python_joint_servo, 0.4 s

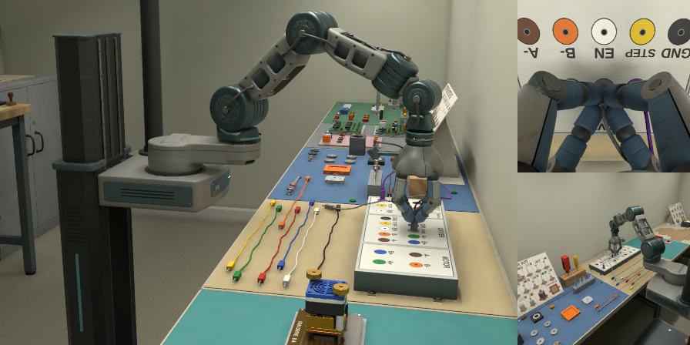R joints -5 21 39 84 0 57 -62, 658 -117 81, 0 0 -100, 70 71 0, 10, tips 0 -15 155, 13 0 154, 0 14 155, -15 0 155. Torso joints 557. Base. Camera 617 -1551 525, -21 95 -24, 98 22 1
arm.servo_j([-0.079, 0.374, 0.675, 1.474, -0.005, 0.993, -1.085])
arm.gripper.move(0.010)
arm.move_thumb(0.000, -0.015, 0.155)
arm.move_index(0.013, 0.000, 0.154)
arm.move_middle(0.000, 0.014, 0.155)
arm.move_ring(-0.015, 0.000, 0.155)
torso.move(0.557)
base.move(0.000, 0.000, 0.000)

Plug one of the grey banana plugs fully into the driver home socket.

arm.servo_j([-0.074, 0.364, 0.617, 1.453, -0.005, 1.072, -1.080])
arm.gripper.move(0.040)
arm.move_thumb(0.000, -0.026, 0.157)
arm.move_index(0.026, 0.000, 0.158)
arm.move_middle(0.000, 0.032, 0.159)
arm.move_ring(-0.026, 0.000, 0.158)
